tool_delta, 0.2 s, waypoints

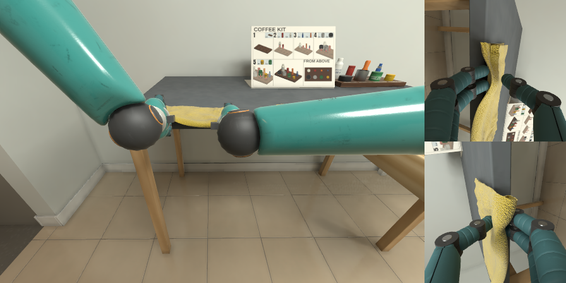R 41 206 445, -1 35 94, 0 94 -35, 0, tips 0 -8 143, 12 9 145, -12 9 145. L -137 186 441, -11 33 94, -3 -95 32, 16, tips 0 17 145, 12 -17 147, -12 -16 147. Base. Head 0 32. Camera 1060, 0 52 85, 100 0 0

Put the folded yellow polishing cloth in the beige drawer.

R499498498500500500500t500516492i500488495m500488495 L500497500500500500491t500495500i500506500m500505500 B500500500
